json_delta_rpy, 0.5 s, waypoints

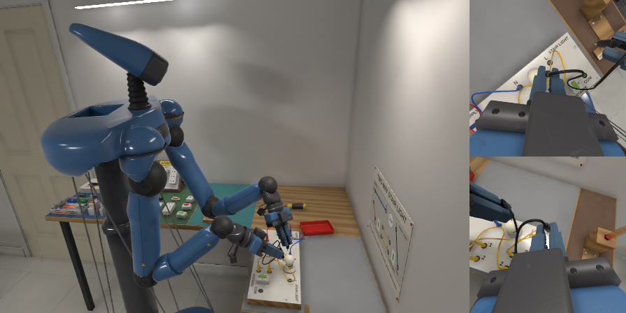R 477 -215 202, 83 2 -56, 18 -96 23, 10. L 526 -124 174, 24 -48 -84, -88 -48 2, 10. Base. Camera 332 -1032 888, 2 93 -36, 100 -4 -6

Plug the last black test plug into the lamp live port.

{"right": {"position": {"x": -71.4, "y": 6.1, "z": -87.3}, "rotation": {"roll": 11.0, "pitch": 9.6, "yaw": -8.1}, "grip": 0.00}, "left": {"position": {"x": -26.4, "y": -1.6, "z": -2.0}, "rotation": {"roll": 1.0, "pitch": -0.8, "yaw": -5.0}, "grip": 0.00}, "base": {"forward": 0.1, "left": 0.0, "turn_left": 0.0}}
